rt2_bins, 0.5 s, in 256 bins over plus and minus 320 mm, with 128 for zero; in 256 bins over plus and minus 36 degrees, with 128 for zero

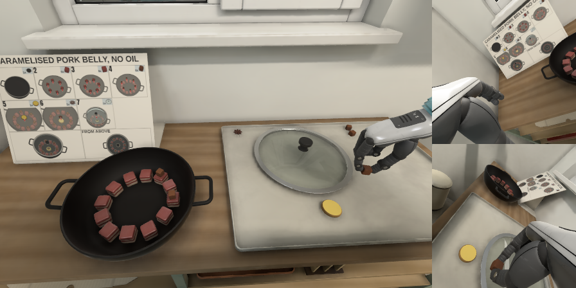R 334 -452 118, -1 -1 -100, 66 75 -1, 4, tips 15 32 124, 16 58 125, 7 44 65. L 410 330 264, 0 1 -100, -100 0 0, 96, tips 15 12 123, 21 -106 124, 4 -106 125. Base. Head -26 42. Camera 218 -36 436, 67 -32 -66, -43 -90 0

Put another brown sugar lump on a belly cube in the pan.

0 155 174 128 128 128 168 255 128 128 128 128 128 128 128 128 128 128 128 128 128 128 128 0 128 128 128 128 128 128 128 128 128 128 128 128 128 128
